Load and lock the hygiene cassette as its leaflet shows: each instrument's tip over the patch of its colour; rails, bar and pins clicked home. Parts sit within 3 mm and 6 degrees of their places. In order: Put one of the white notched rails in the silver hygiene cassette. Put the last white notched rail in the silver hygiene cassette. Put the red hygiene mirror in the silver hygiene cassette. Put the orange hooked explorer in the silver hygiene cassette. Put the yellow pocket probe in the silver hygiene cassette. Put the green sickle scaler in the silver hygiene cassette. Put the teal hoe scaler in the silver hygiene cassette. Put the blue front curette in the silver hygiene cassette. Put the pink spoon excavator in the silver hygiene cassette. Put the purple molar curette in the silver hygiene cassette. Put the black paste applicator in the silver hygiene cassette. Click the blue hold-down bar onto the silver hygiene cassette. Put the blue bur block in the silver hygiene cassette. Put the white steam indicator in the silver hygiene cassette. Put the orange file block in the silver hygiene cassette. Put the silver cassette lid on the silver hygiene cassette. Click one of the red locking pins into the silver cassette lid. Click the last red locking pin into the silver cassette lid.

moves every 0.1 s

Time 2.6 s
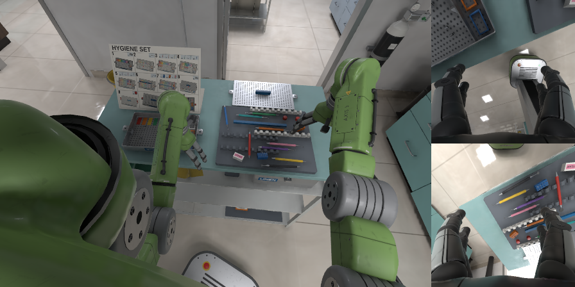C556 R584645355500600500415500552126t518426647i518574647m482574647r482426647e562598282 L469665351500600500585500448126t518574647i518426647m482426647r482574647e460623277 E530556

R500499498 L500499499
E490500
E465502
E432503
E402505
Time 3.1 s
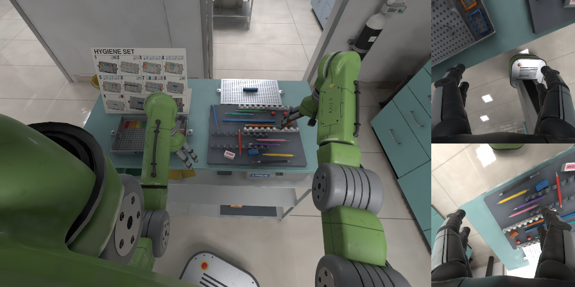C557 R569645364500600500409500542126t518426647i518574647m482574647r482426647e556598289 L456665347500600500591500458126t518574647i518426647m482426647r482574647e455623273 E524556

E388505
E394505
E420504
hold
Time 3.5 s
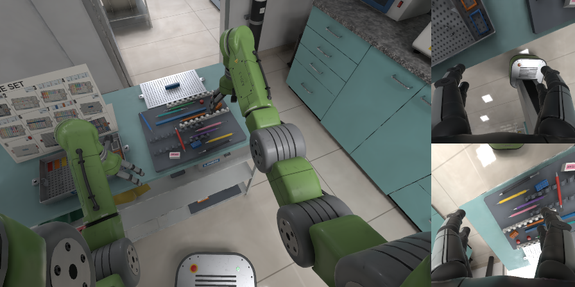C558 R507645383500600500400500500126t518426647i518574647m482574647r482426647e527598310 L411665320500600500600500500126t518574647i518426647m482426647r482574647e442622252 E499557

hold
hold
hold
hold
hold
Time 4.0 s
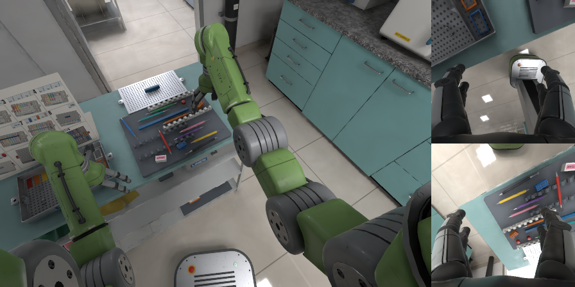C558 R496645384500600500400500493126t518426647i518574647m482574647r482426647e521598312 L405665314500600500600500508126t518574647i518426647m482426647r482574647e441622249 E494557

hold
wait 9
R508501496500503500500t500505500i500495500m500495500r500505500
R517502493500507500500t500510500i500490500m500490500r500510500
R528504488500511500500t500511500i500489500m500489500r500511500
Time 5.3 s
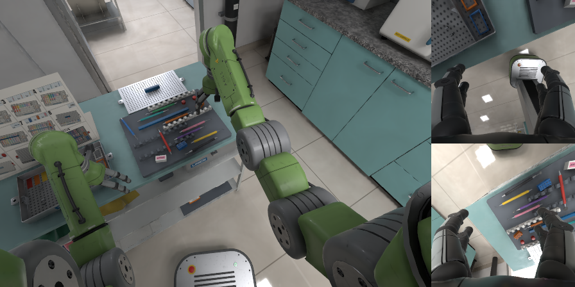C558 R500646382500600500400500499116t518434647i518566647m482566647r482434647e523600311 L405665314500600500600500508126t518574647i518426647m482426647r482574647e441622248 E494557

R537505484500515500500t500510500i500489500m500489500r500511500
R546508481500519500500t500507500i500489500m500489500r500511500
R553509478500522500500t500505500i500489500m500489500r500511500
R556510477499524500500t500505500i500489500m500489500r500511500
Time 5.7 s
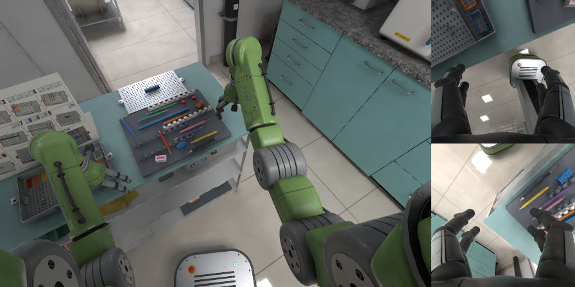C558 R519649374499600501404499527093t518443647i518553647m482553647r482447647e532608302 L405665314500600500600500508126t518574647i518426647m482426647r482574647e441622249 E494557

R557509477499524500500t500506500i500489499m500489499r500511499e526511476 Le499501501
R557510477499524499500t500507499i500489494m500489494r500511494e524507476 Le499502501
R557510477499524499500t500508500i500488489m500488489r500512489
R557510476499524499500t500509498i500488485m500488485r500512485
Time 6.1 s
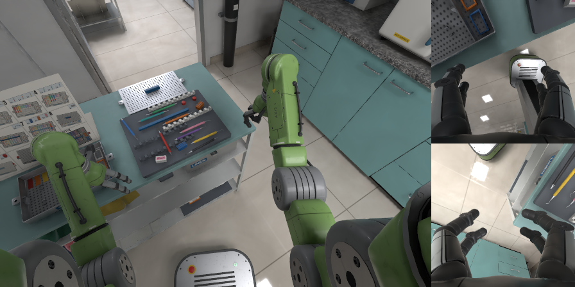C558 R543654364499600501419499559068t518452647i518537639m482537639r482463639e542614291 L405666314500600500600500507126t518574647i518426647m482426647r482574647e441624249 E494557

R557510477499524499500t500509494i500489489m500489489r500511489
R557510477499524499500t500509491i500490494m500490494r500510494
R557510477499524500500t500509488i500490498m500490498r500510498
R556510477500524500500t500511490i500489500m500489500r500511500
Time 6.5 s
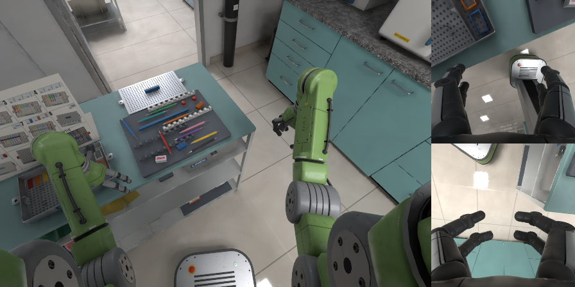C558 R566658354499600500444499583043t518465635i518524630m482524630r482476631e550619283 L405666314500600500600500508126t518574647i518426647m482426647r482574647e441624249 E494557

R556510477500524499500t500510493i500495500m500495500r500505500
R556509476499524499500t500508497i500495500m500495500r500505500
R556509476499524499500t500507499
R556509477500524499500t500506500
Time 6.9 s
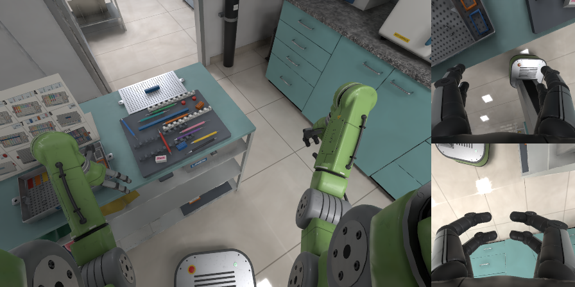C558 R589663344499600500476499597026t518476631i518518631m482518631r482482631e557623279 L405666314500600500600500508126t518574647i518426647m482426647r482574647e441624249 E494557

R555509477500523499500t500505500
R556510477500524499500t500505500
R556509477500524499500t500501499i500497499m500497499r500502499
R556509477499523499500t500503498i500493497m500493497r500507497
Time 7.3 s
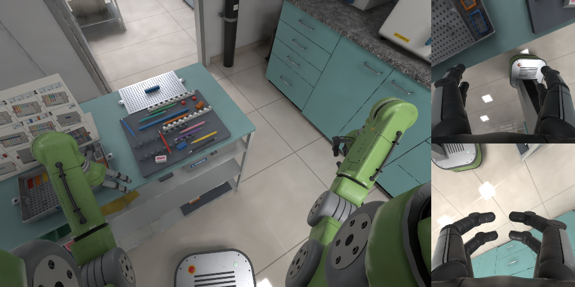C558 R613667335499600501511500599019t518481630i518516630m482516630r482483630e565625277 L405666314500600500600500508126t518574647i518426647m482426647r482574647e440624249 E494557

R555509477499523499500t500502500i500501500m500501500r500499500
R555509477500524499500r500498501
R554508478501523499500t500500501i500504502m500504502
R548507480500521499500
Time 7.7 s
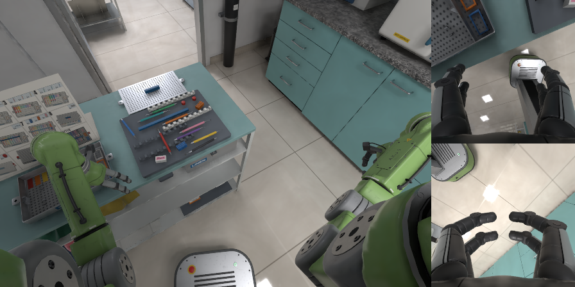C558 R636671325499600500543500590019t518483630i518517630m482517630r482483630e576626277 L405666314500600500600500508126t518574647i518426647m482426647r482574647e440624249 E494557

R540506483500518499500
R529504487500513499500
R520502491500508499500
R510500495500504498500
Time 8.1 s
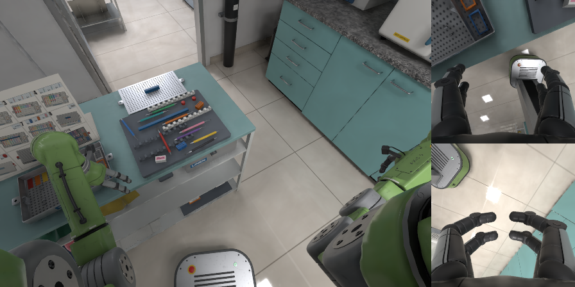C558 R647673320499600500558501581019t518482630i518518631m482518631r482483630e584624277 L405666314500600500600500508126t518574647i518426647m482426647r482574647e440624249 E494557

hold
hold
hold
hold
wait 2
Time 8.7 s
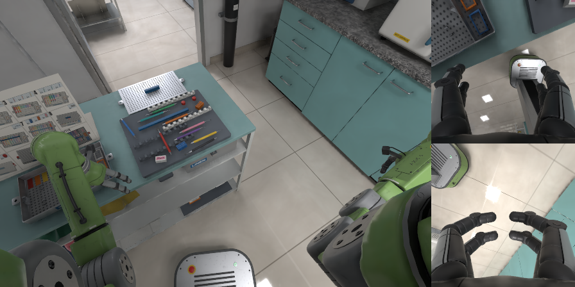C558 R647673320500600500558500581019t518482630i518518631m482518631r482483630e584624277 L405666314500600500600500508126t518574647i518426647m482426647r482574647e440624249 E494557

R499498499
hold
hold
hold
B501500502
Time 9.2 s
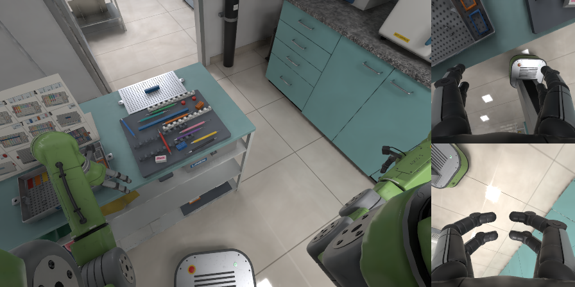C558 R647673320500600500558500581019t518482630i518518631m482518631r482483630e584624277 L405666314500600500600500508126t518574647i518426647m482426647r482574647e440624249 E494557

B502500508
R499499499 B505501517
B507501526
B510502535
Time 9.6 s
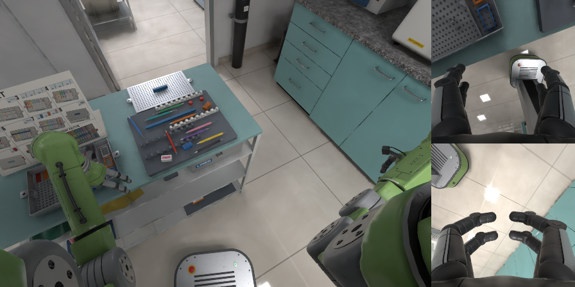C558 R647673320500600500558500581019t518482630i518518631m482518631r482483630e585624276 L404666315500600500600500508126t518574647i518426647m482426647r482574647e440624250 E494557

R498499500500500500500 B512502544
R498499500 B514502551
B516503559
B518503565
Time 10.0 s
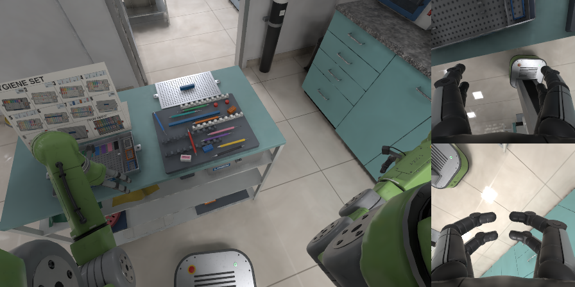C558 R647673320500600500558500581019t518482630i518518631m482518631r482483630e585624274 L404666314500600500600500508126t518574647i518426647m482426647r482574647e440624250 E494557

B520504571
B521504575
B522504579
B523504582
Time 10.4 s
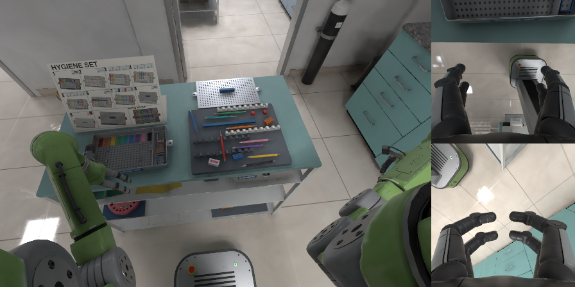C558 R647673320500600500558500581019t518482630i518518631m482518631r482483630e586624273 L404666314500600500600500508126t518574647i518426647m482426647r482574647e441624250 E494557

B523505585
B523505585
B523505585
B523505583
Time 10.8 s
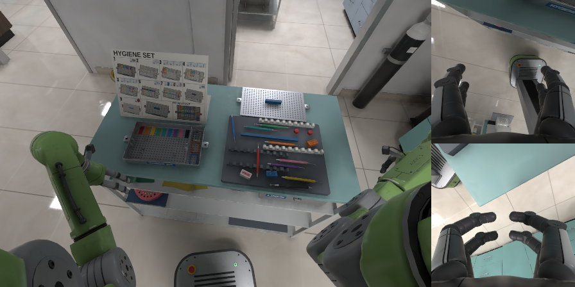C558 R647673320500600500558500581019t518482630i518518631m482518631r482483630e584624277 L404666314500600500600500508126t518574647i518426647m482426647r482574647e440624249 E494557

B522505581
B522504578
B520503573
B519503568
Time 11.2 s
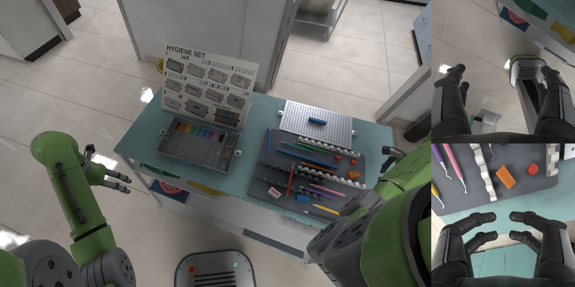C558 R647673320500600500558500581019t518482630i518518631m482518631r482483630e584624277 L405666314500600500600500508126t518574647i518426647m482426647r482574647e440624249 E494557

B517503562
B516503556
B513502548
B511502540
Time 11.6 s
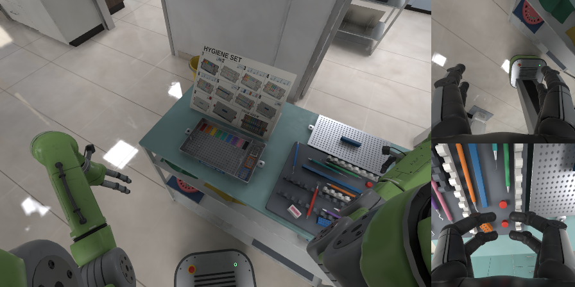C558 R647673319500600500558500581019t518482630i518518631m482518631r482483630e585624275 L405666314500600500600500508126t518574647i518426647m482426647r482574647e441624249 E494557

B509502532
B507501523
B504500514
hold
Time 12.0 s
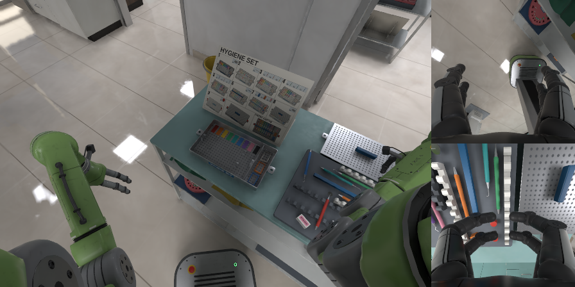C558 R647673319500600500558500581019t518482630i518518631m482518631r482483630e585624276 L405666314500600500600500508126t518574647i518426647m482426647r482574647e441624249 E494557

hold
hold
hold
hold
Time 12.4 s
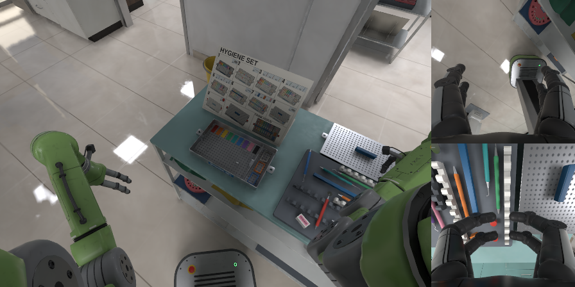C558 R647673320500600500558500581019t518482630i518518631m482518631r482483630e584624277 L405666314500600500600500508126t518574647i518426647m482426647r482574647e440624249 E494557

hold
R502502497500501500500
R505504495
R505505495500501500500
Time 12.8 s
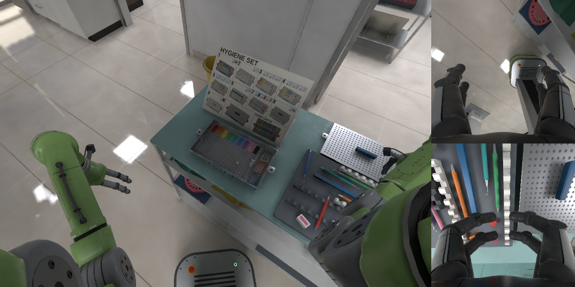C558 R648674319500600500559500581019t518482630i518518631m482518631r482483630e585624277 L405666314500600500600500508126t518574647i518426647m482426647r482574647e440624249 E494557

R502506497
R499505499
R498502500
hold
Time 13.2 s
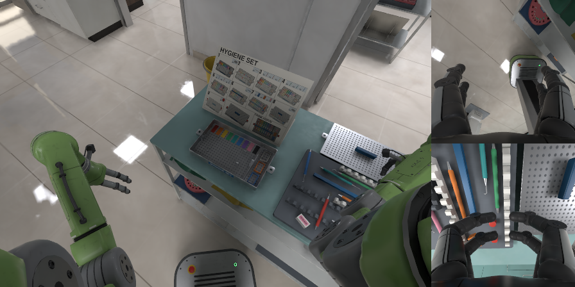C558 R649676319500600500560500580019t518482630i518518631m482518631r482483630e585625277 L405666314500600500600500508126t518574647i518426647m482426647r482574647e440624249 E494557

hold
hold
hold
R499502501
R499506505
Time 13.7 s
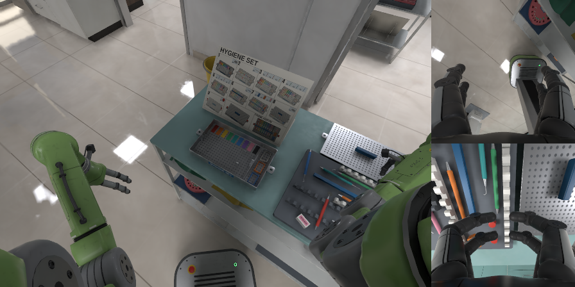C558 R649677319500600500559500580019t518482630i518518631m482518631r482483630e585625277 L405666314500600500600500508126t518574647i518426647m482426647r482574647e440624249 E494557

R499510507
R499513506501499499500
R498518503
R499520501
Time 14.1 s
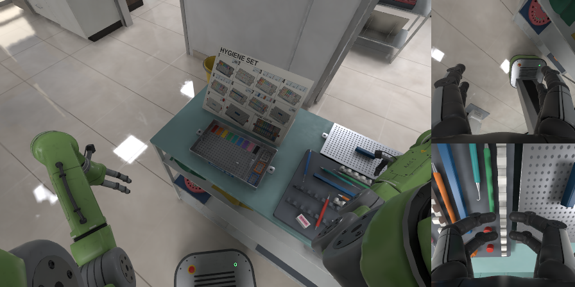C558 R649684322500600500559500581019t518482630i518518631m482518631r482483630e585626278 L405666314500600500600500508126t518574647i518426647m482426647r482574647e440624249 E494557

R499518499
R499515498
R499511498
R499508499
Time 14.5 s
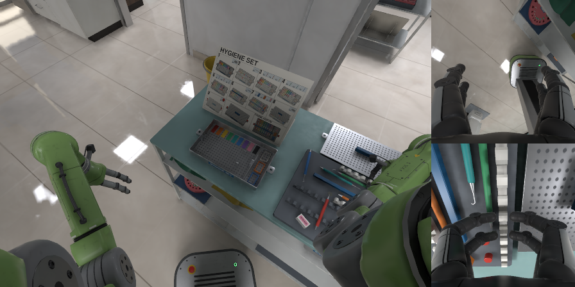C558 R649690322500600500559500581019t518482630i518518631m482518631r482483630e585628278 L405666314500600500600500508126t518574647i518426647m482426647r482574647e440624249 E494557

hold
hold
hold
Rt500504500i500497500m500497500r500502500
Rt500506500i500495500m500495500r500505500
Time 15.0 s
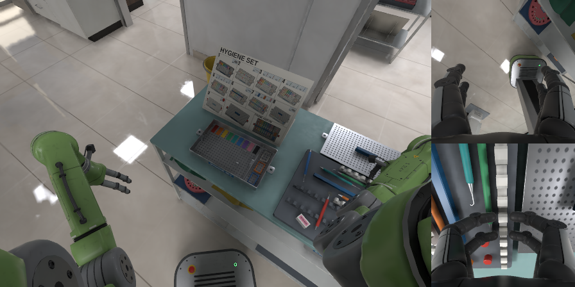C558 R649691322500600500559500581019t518482630i518517631m482517631r482483630e585628278 L405666314500600500600500508126t518574647i518426647m482426647r482574647e440624249 E494557

Ri500495500m500495500
Rt500504500i500495500m500495500r500505500
Rt500499499i500499499m500499499r500501499
Rt500505496i500490494m500490494r500509495
